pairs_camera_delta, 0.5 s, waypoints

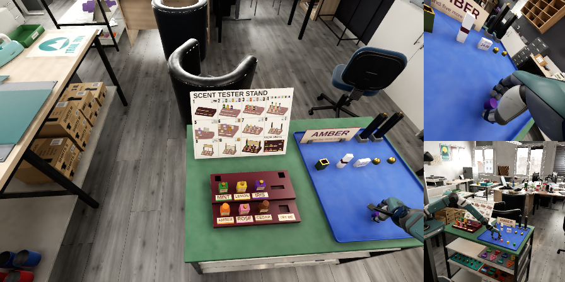R 615 272 738, 0 61 79, 73 -55 42, 34, tips 15 22 124, 21 72 125, 4 71 126. Base. Head 87 53. Camera 776, 0 -61 -80

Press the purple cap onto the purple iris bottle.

position x=+0 y=+0 z=+0 rotation rx=+0.1 ry=-0.1 rz=+0.0 grip=-34 thumb thumb_x=+0 thumb_y=+12 thumb_z=+0 index index_x=+0 index_y=-15 index_z=+0 middle middle_x=+0 middle_y=-15 middle_z=+0 | base forward=+0 left=+0 turn_left=+0.0
